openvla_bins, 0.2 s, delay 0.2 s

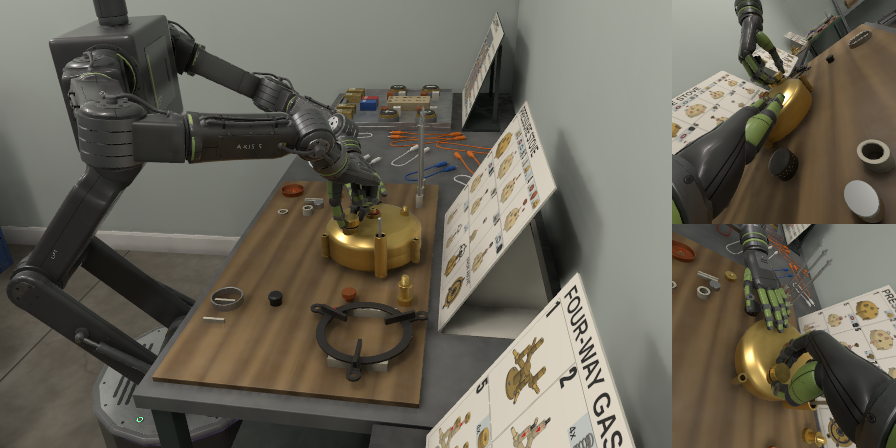R 26 -12 1084, 5 89 46, 64 -38 67, 26, tips 15 26 124, 24 66 125, 6 67 124, -10 40 61, -21 40 55. L 41 -24 1276, 14 99 6, -15 -4 99, 30, tips 55 -104 74, 27 -143 97, 4 -154 102, -18 -145 97, -40 -123 85. Base. Camera 601, -5 -88 -46

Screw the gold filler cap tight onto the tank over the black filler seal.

129 129 128 130 175 153 28 128 128 128 128 128 128 128 128 128 128 129 127 128 129 127 128 128 128 128 128 128 40 128 128 128 128 128 128 128 128 128 128 128 128 128 128 128 128 128 128
